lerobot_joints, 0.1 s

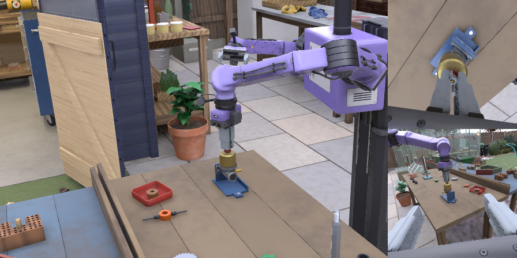R joints 131 116 52 128 -8 -65 117, 397 -253 1060, 33 94 -7, 94 -33 11, 94. L joints 126 47 47 95 87 89 -41, 537 276 928, 0 0 -100, -77 -63 0, 12. Torso joints 689. Camera 821 1690 1543, -12 -93 -36, -99 15 -6
{"right_j1.pos": 131.3, "right_j2.pos": 115.8, "right_j3.pos": 51.8, "right_j4.pos": 128.2, "right_j5.pos": -8.0, "right_j6.pos": -64.6, "right_j7.pos": 116.8, "right_grip.pos": 100, "left_j1.pos": 126.0, "left_j2.pos": 46.8, "left_j3.pos": 47.2, "left_j4.pos": 94.5, "left_j5.pos": 87.2, "left_j6.pos": 88.6, "left_j7.pos": -41.2, "left_grip.pos": 13, "t1.pos": 689.1}

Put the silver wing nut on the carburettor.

{"right_j1.pos": 131.3, "right_j2.pos": 115.8, "right_j3.pos": 51.8, "right_j4.pos": 128.3, "right_j5.pos": -8.0, "right_j6.pos": -64.5, "right_j7.pos": 116.8, "right_grip.pos": 100, "left_j1.pos": 126.2, "left_j2.pos": 46.9, "left_j3.pos": 46.8, "left_j4.pos": 94.8, "left_j5.pos": 87.5, "left_j6.pos": 88.2, "left_j7.pos": -77.1, "left_grip.pos": 0, "t1.pos": 689.1}
